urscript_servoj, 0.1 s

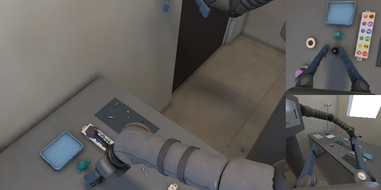R joints 6 38 20 113 -88 110 -103, 394 -250 317, 5 100 -7, 97 -3 23, 124. L joints 82 26 -105 68 -121 51 -11, 741 139 46, 47 -16 -87, -71 -65 -26, 36. Camera 653 503 831, -10 -63 -77, -99 16 -1
servoj([0.1040, 0.6679, 0.3419, 1.9674, -1.5361, 1.9206, -1.8052]) # right
rq_move(0) # right
servoj([1.4230, 0.4485, -1.8313, 1.1953, -2.1174, 0.8964, -0.1961]) # left
rq_move(181) # left

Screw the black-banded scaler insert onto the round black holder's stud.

servoj([1.3589, 0.4255, -1.7167, 1.0425, -1.8937, 0.9337, -0.2481]) # left
rq_move(224) # left
